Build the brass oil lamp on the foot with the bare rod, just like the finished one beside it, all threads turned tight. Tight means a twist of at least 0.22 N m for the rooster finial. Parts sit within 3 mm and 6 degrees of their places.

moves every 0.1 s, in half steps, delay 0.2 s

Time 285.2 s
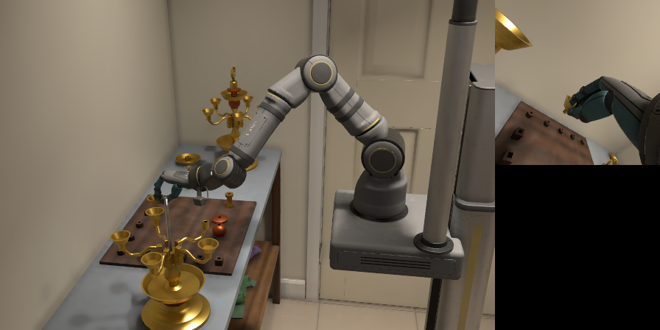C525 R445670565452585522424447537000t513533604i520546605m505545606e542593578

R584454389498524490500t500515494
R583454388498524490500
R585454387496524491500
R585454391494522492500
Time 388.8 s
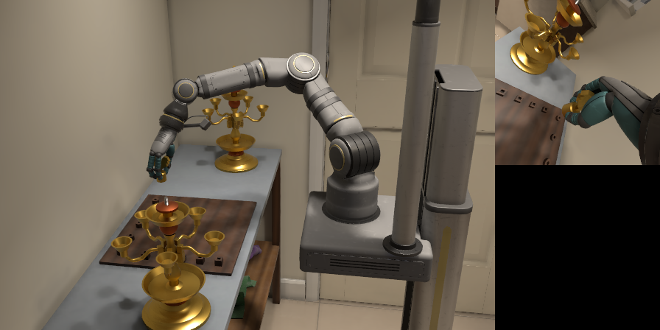C525 R441656572488599506455500411017t513524604i519553605m505554605e531606613

R503440362500454500500
R506440363498454501500t500515496m500491496
R508440362498454501500
R511442363498454501500
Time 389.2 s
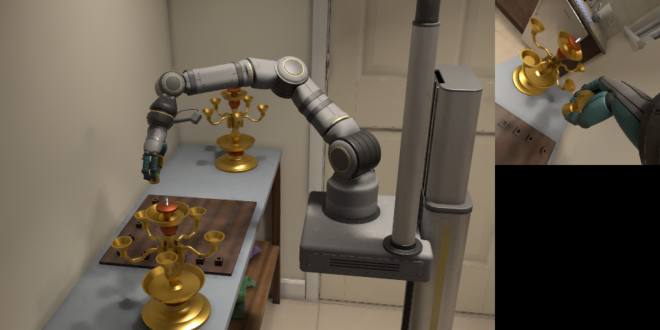C525 R441647550487599503479501402017t513524604i519553605m505554605e522606604

R512442363500456500500
R515444364500456500500
R518448369499458503500
R523456382498462501500
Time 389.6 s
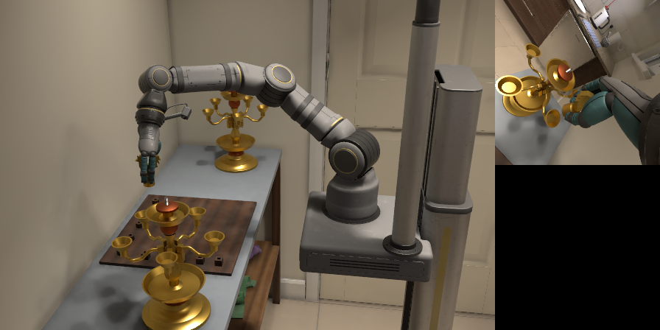C525 R442639531487599500500500400017t512523604i519553605m506554605e515607595

R531474413499470503500
R536494449e494504483
R530504480500490500500e501500513
Re502500514
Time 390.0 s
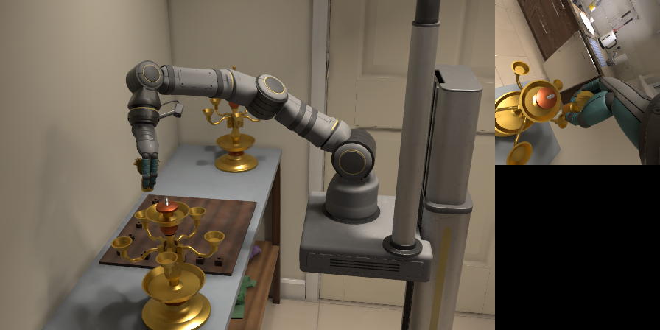C525 R446633513486599497521500402017t512523604i519553605m506554605e508610578

hold
hold
hold
hold
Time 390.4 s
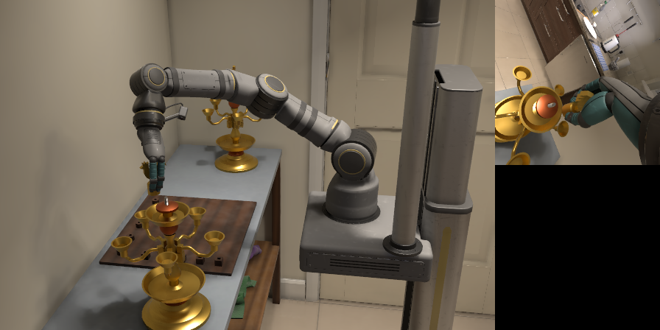C525 R449634512487599497523500403017t512523604i519553605m506554605e509610579

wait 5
R502498504
hold
hold
hold
hold
R503498503
R506500504
R511502506
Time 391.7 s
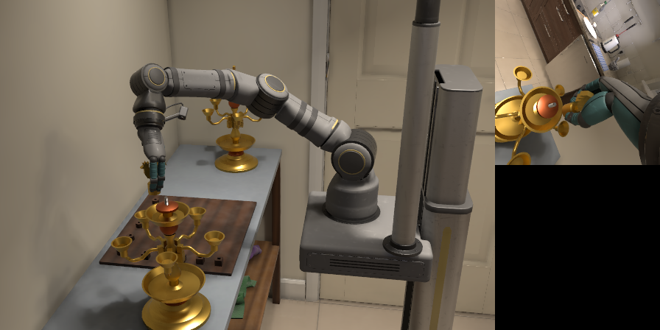C525 R449634512487599497523500403017t512523604i519553605m506554605e509610580

R514502507t502516495m499491496
R514502507
R514502507501500497500
R515504504
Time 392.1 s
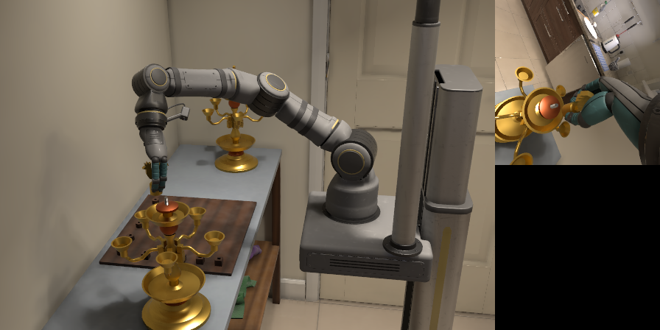C525 R450635513487599497523500403017t513524604i519553605m505554605e510609582

R515504504
R516504506
R514502507
R511502506
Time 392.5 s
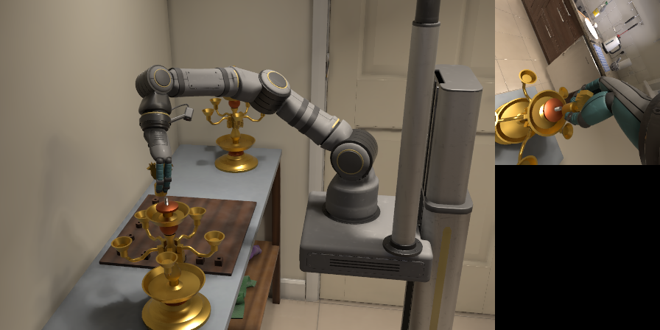C525 R452636513488599498523500403017t513524604i519553605m505554605e510608584

R509504505
R505504502
R503506501
R501506502
